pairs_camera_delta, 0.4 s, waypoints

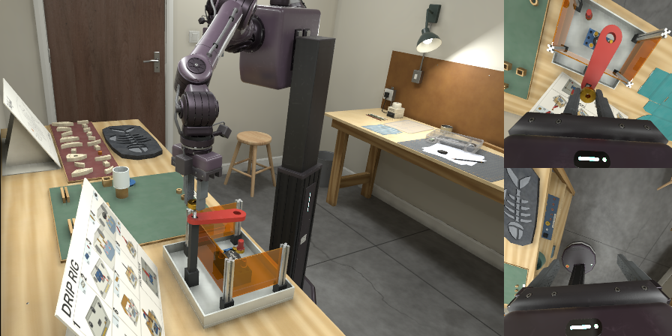R -182 -533 1897, -8 92 39, 58 -28 77, 110. L -125 73 886, -9 92 38, 74 31 -59, 28. Base. Camera 655, 8 -92 -39

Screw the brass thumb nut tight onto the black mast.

R: position x=+0 y=+0 z=+0 | L: position x=+1 y=+0 z=+2 grip=-28 | base forward=+0 left=+0 turn_left=+0.0
